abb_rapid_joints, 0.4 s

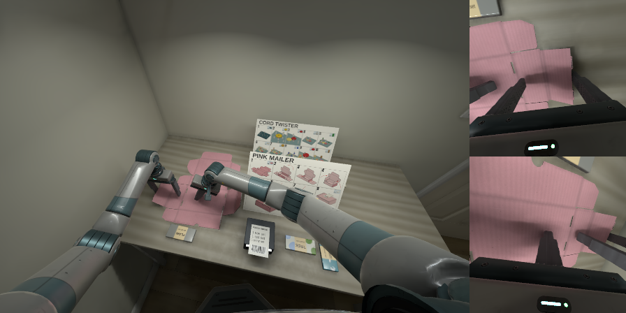R joints 43 4 -69 70 -130 61 -111, 594 147 15, 10 44 -89, 20 87 45, 0. L joints 30 20 -22 76 30 -99 2, 628 297 29, -1 -3 -100, 23 97 -3, 110. Torso joints 882. Base. Camera 129 -8 807, 68 -6 -73, -9 -100 0
T_ROB_R: MoveAbsJ [43.3,3.9,-68.8,69.6,-129.6,61.2,-111.2], vmax, fine, tool0;
T_ROB_R: g_MoveTo 0.0;
T_ROB_L: MoveAbsJ [30.4,20.5,-21.6,76.4,30.2,-99.1,1.6], vmax, fine, tool0;
T_ROB_L: g_MoveTo 110.0;
Set_torso [881.9];
Set_base [0.0,0.0,0.0];

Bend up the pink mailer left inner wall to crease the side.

T_ROB_R: MoveAbsJ [42.7,2.9,-69.3,66.4,-129.9,59.7,-112.5], vmax, fine, tool0;
T_ROB_L: MoveAbsJ [30.8,20.2,-21.7,75.3,30.1,-98.6,1.3], vmax, fine, tool0;
Set_torso [880.5];
Set_base [0.0,0.1,0.0];
